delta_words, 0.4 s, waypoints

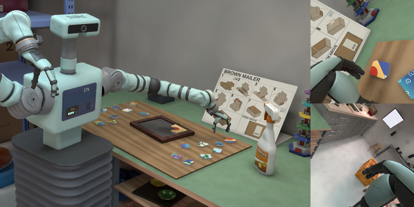R -308 369 1178, 0 100 0, 79 0 -61, 81, tips 13 -10 103, 18 89 104, 3 90 105. L 378 811 2017, -1 100 0, -96 0 -28, 61, tips 13 -3 104, 18 -76 105, 4 -77 105. Base. Camera 874, 2 32 95, 100 -5 0

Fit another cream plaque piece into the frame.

R right 0 tipaway 0 L right 36 down 6 near 16 ccw 26 tipright 1 close 1t500500500i500500500m500500500 B500500500
